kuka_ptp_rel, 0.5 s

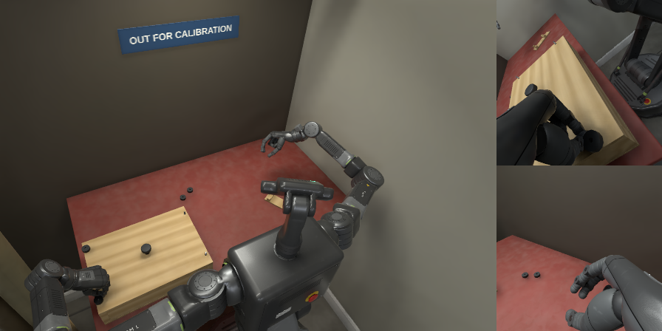R joints 70 67 -56 86 116 -59 7, 521 -295 1092, -10 64 -76, 96 25 9, 22, tips 15 28 125, 24 66 125, 6 66 126, -10 41 66, -21 39 60. L joints 78 99 -88 95 128 -83 -100, 271 483 958, 2 0 -100, 0 100 0, 0, tips 10 -44 120, 17 -49 125, 6 -43 66, -10 -41 59, -21 -41 53. Torso joints 320. Base. Camera -318 370 2026, 59 -41 -69, -49 -87 9

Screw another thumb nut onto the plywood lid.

R: PTP_REL {A1 -0.02, A2 0.04, A3 0.03, A4 -0.02, A5 0.06, A6 -0.02, A7 -0.06}
R: GRIP(22.2)
L: PTP_REL {A1 0.15, A2 0.09, A3 0.45, A4 0.70, A5 -0.09, A6 -0.09, A7 0.85}
L: SET_thumb({thumb_x 1.5, thumb_y -18.3, thumb_z -5.8})
L: SET_index({index_x 3.3, index_y 18.2, index_z -7.0})
L: SET_middle({middle_x 0.0, middle_y 0.1, middle_z -2.2})
L: SET_ring({ring_x 0.1, ring_y 0.2, ring_z -3.3})
L: SET_little({little_x -0.3, little_y 0.0, little_z -2.1})
